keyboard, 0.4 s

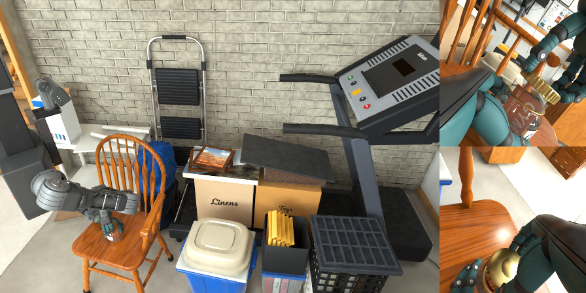R -653 1347 1158, -6 99 16, 31 17 -93, 59, tips 14 4 125, 20 78 125, 4 78 125, -13 72 121. L -661 1425 1169, 40 31 -86, -92 16 -37, 72, tips 15 -6 124, 21 -93 125, 4 -91 125, -12 -90 121. Base. Camera 1931, -1 57 82, 100 2 0

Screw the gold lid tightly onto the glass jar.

R> a2 f2 w6 k1 x15 ring 1 -3 0 L> x15
